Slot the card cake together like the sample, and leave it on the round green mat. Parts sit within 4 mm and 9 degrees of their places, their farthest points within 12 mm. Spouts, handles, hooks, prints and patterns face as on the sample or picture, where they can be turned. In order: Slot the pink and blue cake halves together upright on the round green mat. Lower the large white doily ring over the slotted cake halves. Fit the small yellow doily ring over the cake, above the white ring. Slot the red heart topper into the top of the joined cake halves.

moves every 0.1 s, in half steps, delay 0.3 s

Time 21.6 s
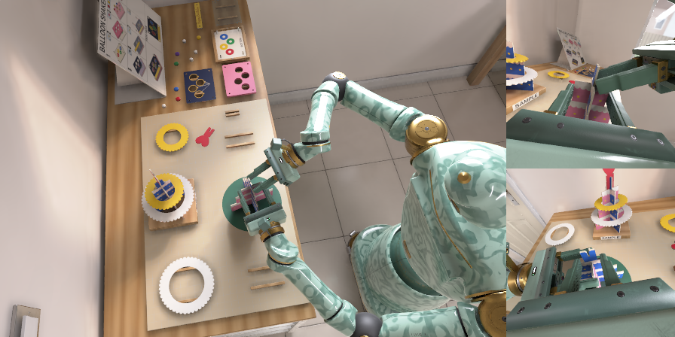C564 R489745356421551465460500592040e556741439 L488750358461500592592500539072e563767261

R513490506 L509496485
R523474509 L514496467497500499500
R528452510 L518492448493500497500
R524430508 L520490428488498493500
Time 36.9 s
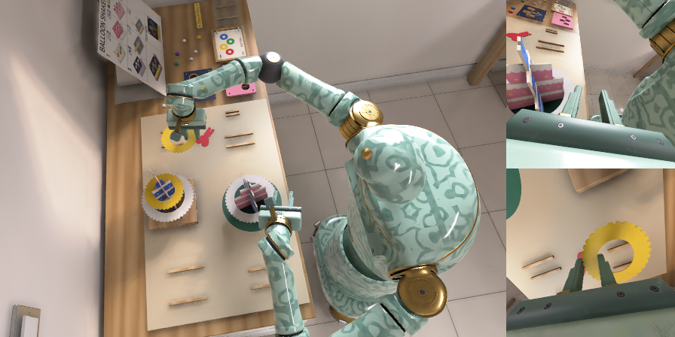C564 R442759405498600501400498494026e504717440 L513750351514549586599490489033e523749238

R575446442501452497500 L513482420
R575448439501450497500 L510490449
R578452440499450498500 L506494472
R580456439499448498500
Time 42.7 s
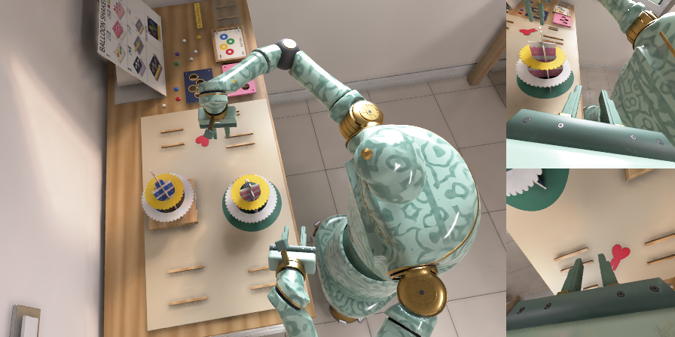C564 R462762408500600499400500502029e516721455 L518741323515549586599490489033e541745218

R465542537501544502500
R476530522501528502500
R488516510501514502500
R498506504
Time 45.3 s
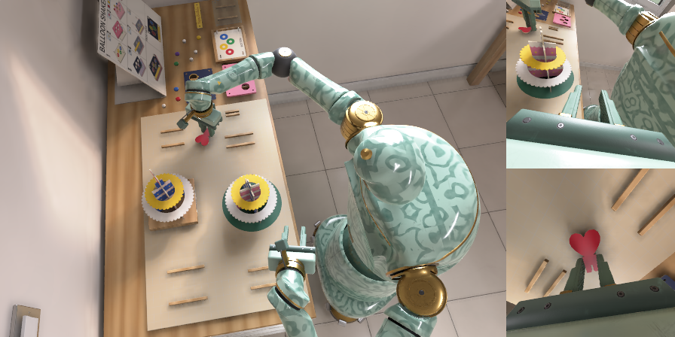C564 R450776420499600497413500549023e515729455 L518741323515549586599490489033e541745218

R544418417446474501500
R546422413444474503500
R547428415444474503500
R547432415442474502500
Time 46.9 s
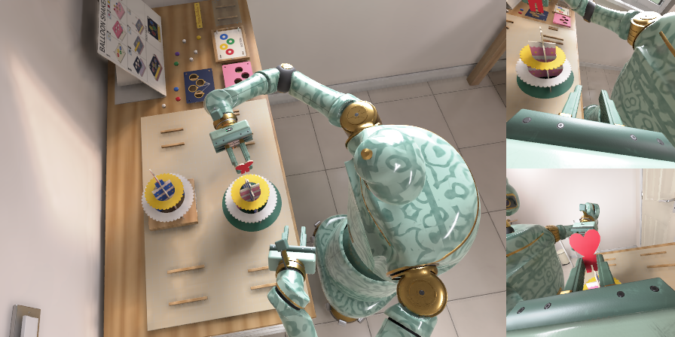C564 R486728358537508408407504463023e516747454 L518741323515549586599490489033e541745218

R502506499
hold
hold
hold
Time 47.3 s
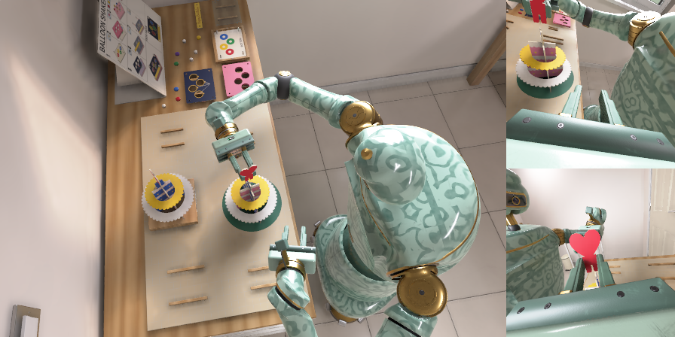C564 R487730355541500409409500459023e516753451 L518741323515549586599490489033e541745218

hold
R502502499497504499500
R501506497497506499500
R501514497499506498500
R502520496
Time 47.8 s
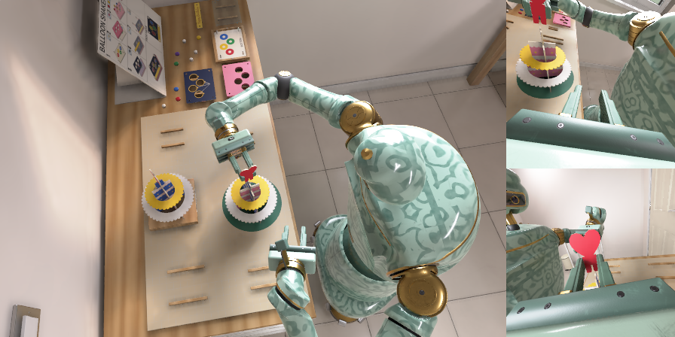C564 R487731355541500409409500459023e516753451 L518741323515549586599490489033e541745218

R501526497500502500500
R502526499
R500528500
R500528500
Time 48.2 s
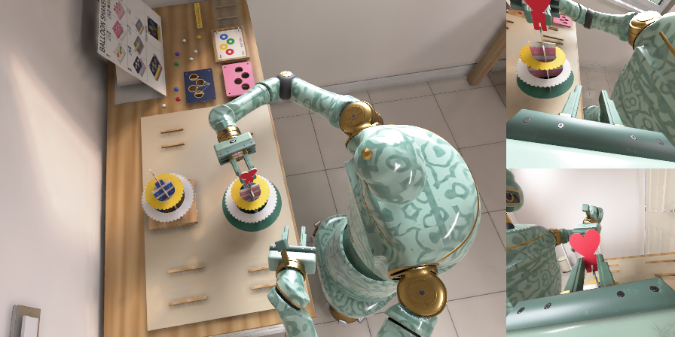C564 R487734354537499407407501463023e518755452 L518741323515549586599490489033e541745218

R500524500
R502516499
R502502499
R502494499
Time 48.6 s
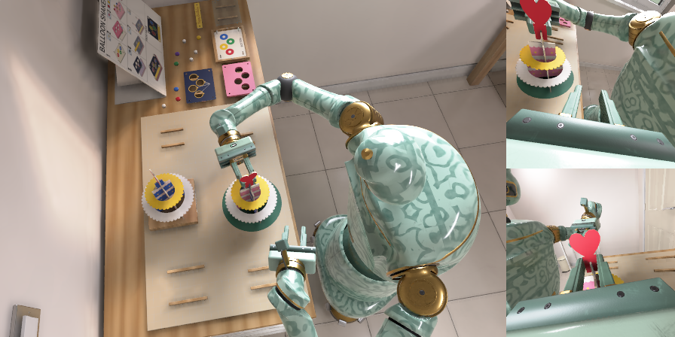C564 R487740354537499407407501463023e519757453 L518741323515549586599490489033e541745218

hold
hold
R501500502
hold
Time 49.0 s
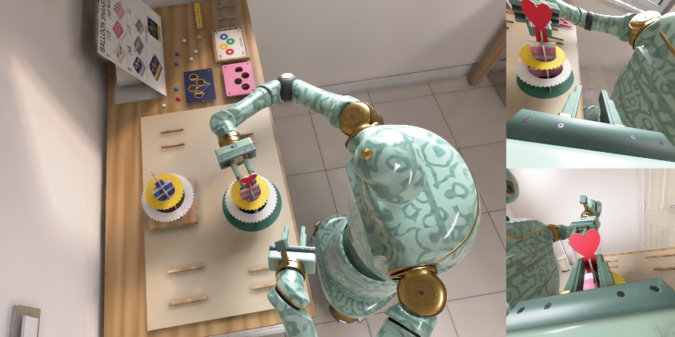C564 R487740354537499407407501463023e519757453 L518741323515549586599490489033e541745218

hold
hold
R502498499500500500515
hold
hold
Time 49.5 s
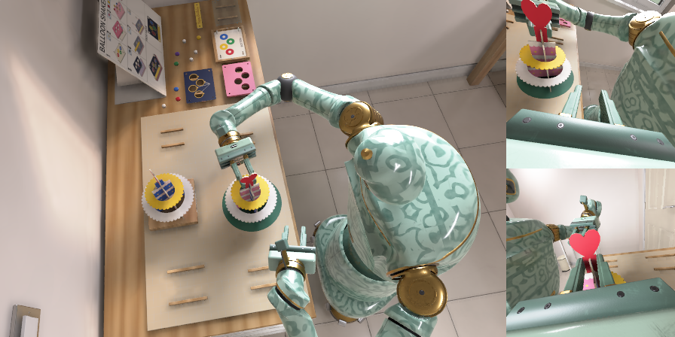C564 R487740354537499407407501463023e519757453 L518741323515549586599490489033e541745218

hold
R499498506
R495496515
R491490530
R488482548
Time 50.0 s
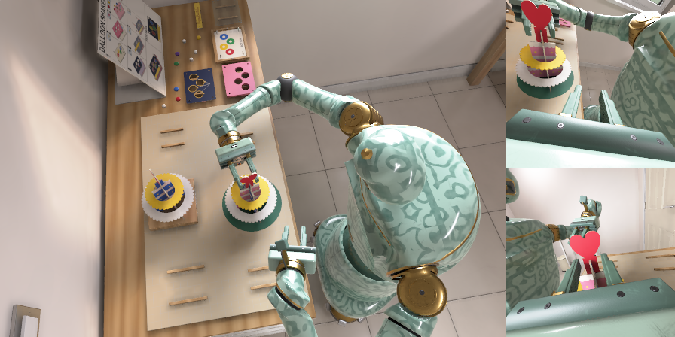C564 R487740354537499407407501463038e519757453 L518741323515549586599490489033e541745218

R486470566
R484462579
R485460588
R487464594e522466526
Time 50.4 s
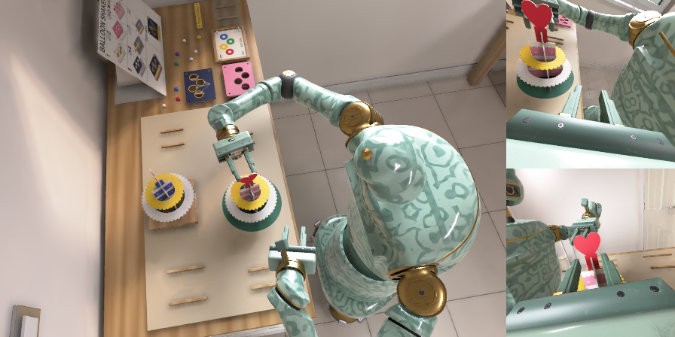C564 R485738360537499407407501463038e521755455 L518741323515549586599490489033e541745218

R487468594e519468521
R487476590e511476514
R489484571e508484509
R494490547
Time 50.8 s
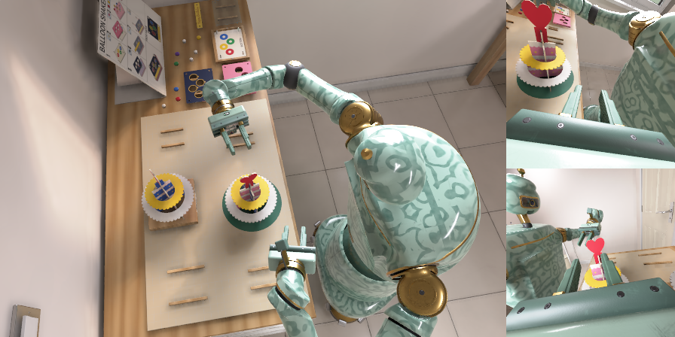C564 R482731379537499407407501463038e525749460 L518741323515549586599490489033e541745218

R499494524
R501498509
hold
hold
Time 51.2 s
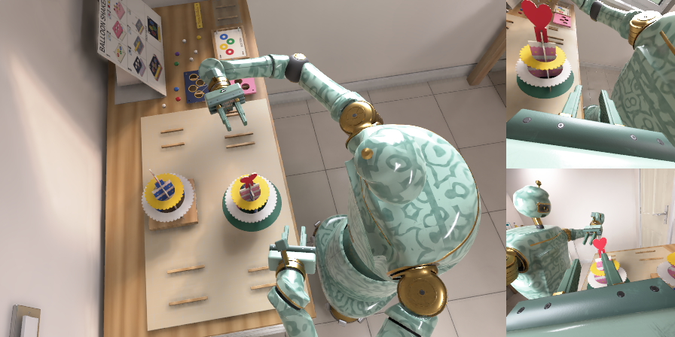C564 R479727394537499407407501463038e527745463 L518741323515549586599490489033e541745218

hold
hold
hold
hold
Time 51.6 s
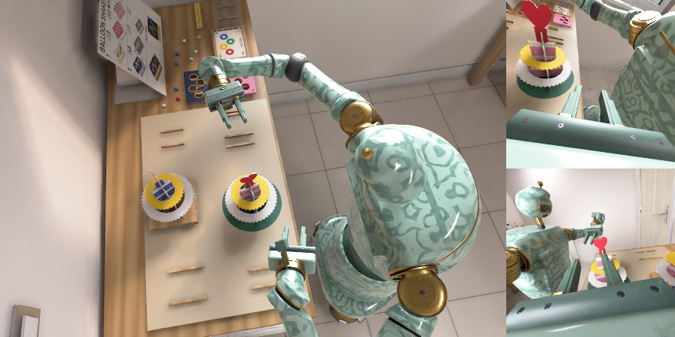C564 R479727395537500407407501463038e527745463 L518741323515549586599490489033e541745218

hold
hold
hold
hold
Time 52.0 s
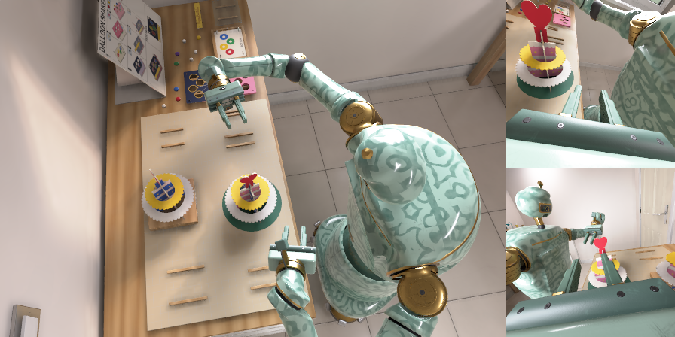C564 R479727395537500407407501463038e527745463 L518741323515549586599490489033e541745218

hold
hold
hold
hold
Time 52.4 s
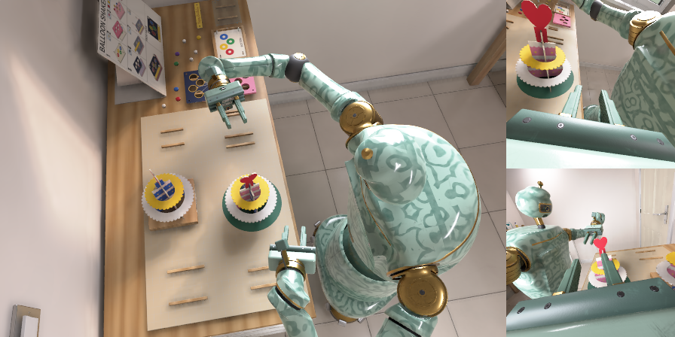C564 R479727395537500407407501463038e527745463 L518741323515549586599490489033e541745218

done
